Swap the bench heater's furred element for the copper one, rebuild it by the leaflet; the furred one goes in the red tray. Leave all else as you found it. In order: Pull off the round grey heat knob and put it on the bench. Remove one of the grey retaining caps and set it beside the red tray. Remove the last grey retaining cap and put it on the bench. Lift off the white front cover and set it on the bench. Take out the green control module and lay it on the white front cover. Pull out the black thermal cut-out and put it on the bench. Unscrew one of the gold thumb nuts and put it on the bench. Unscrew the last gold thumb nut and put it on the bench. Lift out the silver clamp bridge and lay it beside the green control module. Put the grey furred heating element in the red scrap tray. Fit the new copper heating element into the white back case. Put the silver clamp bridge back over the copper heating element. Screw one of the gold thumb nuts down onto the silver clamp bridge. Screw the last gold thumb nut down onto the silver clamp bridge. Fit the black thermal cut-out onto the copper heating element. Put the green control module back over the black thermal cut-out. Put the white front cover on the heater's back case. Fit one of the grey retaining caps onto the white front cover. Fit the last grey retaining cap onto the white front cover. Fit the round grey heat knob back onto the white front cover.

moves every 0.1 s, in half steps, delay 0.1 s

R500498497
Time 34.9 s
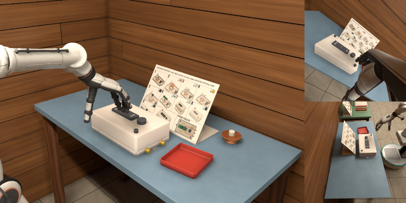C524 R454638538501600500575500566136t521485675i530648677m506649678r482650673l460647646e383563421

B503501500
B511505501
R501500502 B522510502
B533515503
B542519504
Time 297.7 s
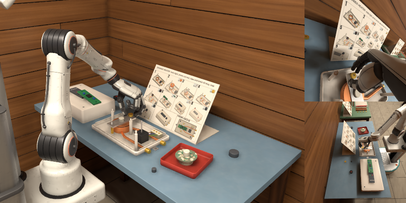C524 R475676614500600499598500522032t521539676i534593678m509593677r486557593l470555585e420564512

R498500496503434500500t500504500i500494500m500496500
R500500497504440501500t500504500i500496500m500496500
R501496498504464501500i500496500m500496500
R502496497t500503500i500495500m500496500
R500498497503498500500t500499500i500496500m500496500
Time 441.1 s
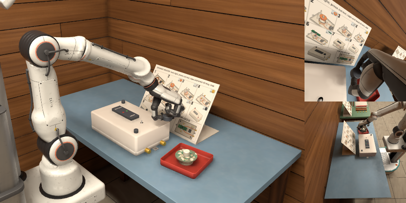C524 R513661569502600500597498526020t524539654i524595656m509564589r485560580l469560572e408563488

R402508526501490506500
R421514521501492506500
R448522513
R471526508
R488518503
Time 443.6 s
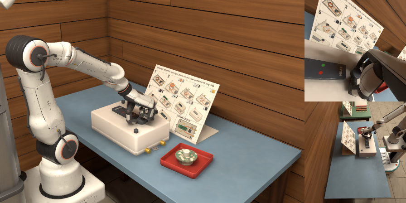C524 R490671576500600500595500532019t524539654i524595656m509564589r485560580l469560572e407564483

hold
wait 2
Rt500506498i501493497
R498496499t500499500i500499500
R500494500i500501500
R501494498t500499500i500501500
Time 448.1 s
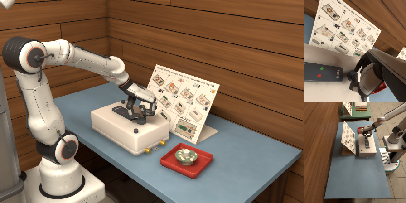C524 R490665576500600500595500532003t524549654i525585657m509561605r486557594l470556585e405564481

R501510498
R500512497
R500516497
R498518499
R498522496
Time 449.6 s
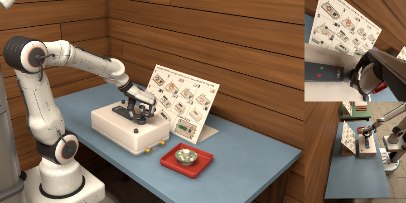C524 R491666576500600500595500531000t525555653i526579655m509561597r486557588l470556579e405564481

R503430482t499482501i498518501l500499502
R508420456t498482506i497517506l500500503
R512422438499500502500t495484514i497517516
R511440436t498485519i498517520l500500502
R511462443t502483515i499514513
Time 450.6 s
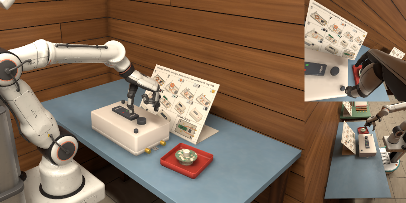C524 R493644558500600500595500531059t523511677i521621678m509562605r486557594l470555585e390570471

Rt498500500
R501500498
hold
hold
hold
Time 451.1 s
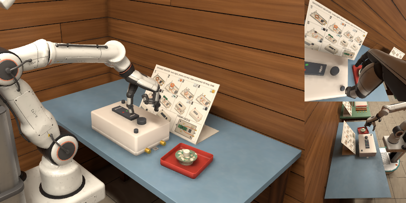C524 R493644558500600500595500531060t522511677i521622678m509562605r486557594l470555585e390570471

hold
hold
hold
hold
hold
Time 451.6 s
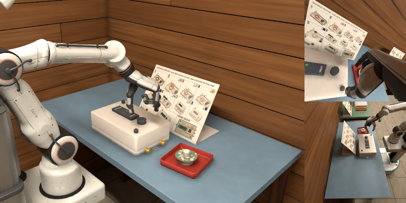C524 R493644558500600500595500531060t522511677i521622678m509562605r486557594l470555585e390570471

done
